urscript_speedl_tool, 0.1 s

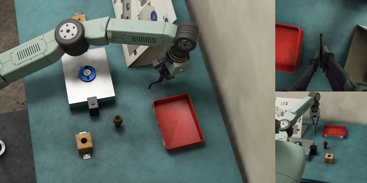R 149 1397 738, -18 98 -8, -42 0 91, 4. Base. Camera 1443, 4 90 44, 100 -4 0

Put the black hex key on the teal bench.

speedl(in_tool([-0.006, -0.001, 0.032, 0.00, 0.00, 0.00]), a=5)
rq_move(254)
set_base([0.000, 0.000, 0.00])
